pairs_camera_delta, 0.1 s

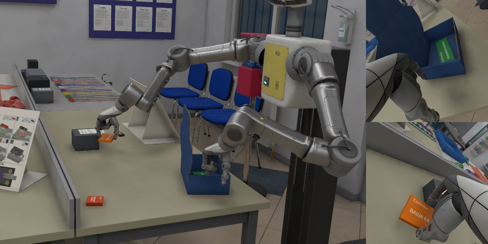R -343 63 2024, -5 94 34, -98 -11 16, 34, tips 12 13 134, 16 81 135, 7 47 72, -11 44 64. L 115 190 1557, -5 97 25, 56 23 -80, 51, tips 11 -5 134, 16 -97 135, 7 -47 80, -11 -44 71. Base. Camera 667, 5 -97 -25

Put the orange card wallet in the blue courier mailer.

R: position x=+5 y=-37 z=-11 rotation rx=+0.4 ry=-0.4 rz=-0.8 grip=-15 thumb thumb_x=+1 thumb_y=+18 thumb_z=-2 index index_x=+2 index_y=-16 index_z=-3 middle middle_x=+0 middle_y=+0 middle_z=-2 ring ring_x=+0 ring_y=+1 ring_z=-2 | L: position x=+0 y=+0 z=+0 rotation rx=-0.1 ry=+0.0 rz=+0.1 grip=-1 thumb thumb_x=+0 thumb_y=+0 thumb_z=+0 index index_x=+0 index_y=+0 index_z=+0 middle middle_x=+0 middle_y=+0 middle_z=+0 ring ring_x=+0 ring_y=+0 ring_z=-1 | base forward=+0 left=+0 turn_left=+0.0
